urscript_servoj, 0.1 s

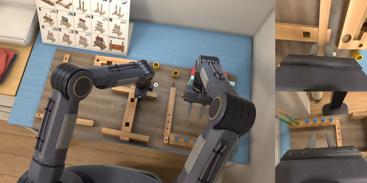R joints 1 52 -7 79 -16 83 5, 433 -249 122, -57 0 -82, -1 100 0, 34. L joints -19 69 7 76 -35 49 -43, 519 -26 37, 0 1 -100, 100 -2 0, 21. Torso joints 549. Base. Camera 110 -91 1166, 34 7 -94, 18 -98 -1
servoj([0.0239, 0.9079, -0.1176, 1.3853, -0.2720, 1.4521, 0.0957]) # right
rq_move(175) # right
servoj([-0.3270, 1.2063, 0.1249, 1.3229, -0.6136, 0.8501, -0.7491]) # left
rq_move(205) # left
set_torso([0.549])
set_base([0.000, 0.000, 0.0000])

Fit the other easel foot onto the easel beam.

servoj([-0.3266, 1.2073, 0.1245, 1.3232, -0.6138, 0.8498, -0.7493]) # left
rq_move(173) # left
set_base([0.000, 0.000, 0.0004])
